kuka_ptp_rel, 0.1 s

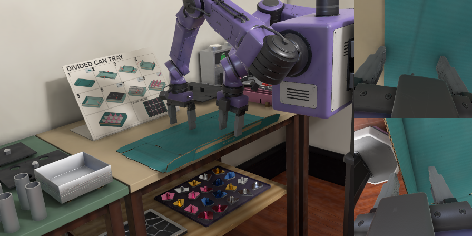R joints 105 -11 72 102 -62 -84 49, 303 138 855, 14 -1 -99, 99 -7 14, 56. L joints 127 -4 15 88 -2 -48 -57, 536 127 827, -1 0 -100, -100 7 1, 94. Torso joints 704. Base. Camera -491 1124 1335, 69 -65 -32, -71 -70 -9

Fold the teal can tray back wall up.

R: PTP_REL {A1 -1.81, A2 0.77, A3 -0.66, A4 -0.46, A5 0.02, A6 0.49, A7 -1.51}
L: PTP_REL {A1 -1.32, A2 -0.17, A3 0.51, A4 -2.49, A5 1.39, A6 -3.40, A7 0.79}
SET_torso({t1 1.3})
